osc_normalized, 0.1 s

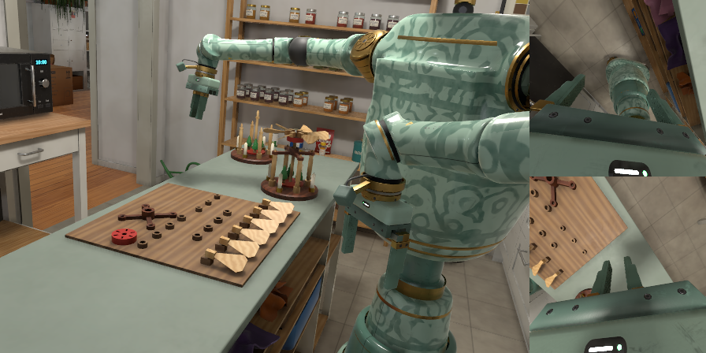R 372 -681 242, 20 7 -98, 36 -93 0, 23. L 298 163 160, -1 0 -100, 0 -100 0, 110. Base. Camera 750 687 504, -40 -86 -30, -91 39 10

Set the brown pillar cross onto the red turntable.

[0.000, 0.000, 0.000, 0.000, 0.000, 0.000, 0.58, 0.000, 0.000, 0.000, 0.000, 0.000, 0.000, -1.00, 0.070, 0.069, 0.000]
